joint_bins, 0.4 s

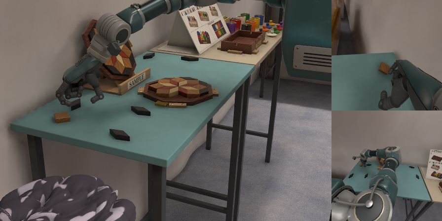R joints 90 11 -107 76 75 -42 34, 620 128 30, -3 -1 -100, 76 65 -3, 32, tips 16 14 108, 16 80 109, 7 43 74, -10 40 66, -21 39 59. Torso joints 643. Base. Camera -24 1041 479, 37 -85 -39, -92 -40 1

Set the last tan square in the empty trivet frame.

115 98 136 75 156 134 77 87 128 128 128 128 128 128 128 128 128 128 128 128 128 128 128 129 128 128 128
